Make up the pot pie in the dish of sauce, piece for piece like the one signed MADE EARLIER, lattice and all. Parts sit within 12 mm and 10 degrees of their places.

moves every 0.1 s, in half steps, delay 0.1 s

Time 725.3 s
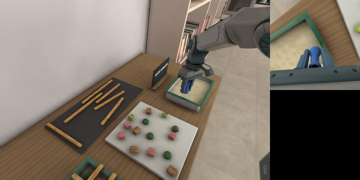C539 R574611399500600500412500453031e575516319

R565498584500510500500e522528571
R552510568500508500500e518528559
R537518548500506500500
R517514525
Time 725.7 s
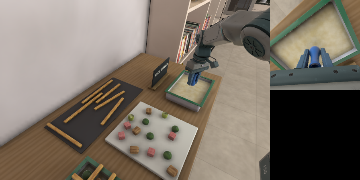C539 R585613413500600499409500458031e579522332

hold
R500500500503500500500
hold
hold
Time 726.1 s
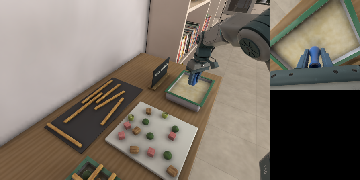C539 R586614414500600500409500458031e579522333

R500520500
R498538501
R498542501
R500530500500502500500
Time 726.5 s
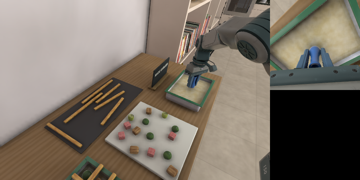C539 R586620414500600500409500458031e578525335

R500518497
R500508500500500500506
hold
hold
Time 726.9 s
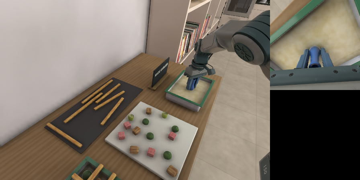C539 R586622414500600500409500459037e578526335

hold
hold
hold
R500474500
R499446498
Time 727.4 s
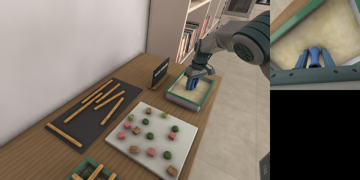C539 R586621414500600500409500459037e578525335

R498418497e507470477
R493410490
R470430465500504500500
R448460436500508500500
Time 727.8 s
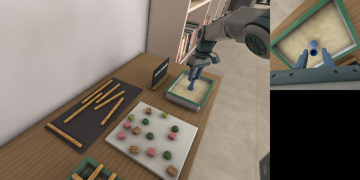C539 R582603409500600501408500461037e580517328

R433488420499508498500
R430506415499508498500e470484428
R431516414500508500500e470490428
R431518414500508500500e475490428
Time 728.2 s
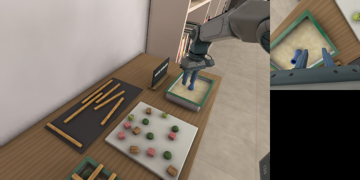C539 R569604394500600500406500466037e574513312

R431518414500508500500e479492433
R430518415498508501500e480496435
R430518415498508501500e481500436
R431518414500508500500e483502435
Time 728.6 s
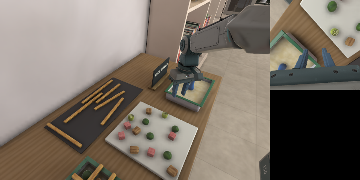C539 R554608376500600500404500471037e569512298

R431518414500508500500e484504437
R431518414500510500500e484506439
R431520417500510500500e485510441
R431520417500508500500e486514443
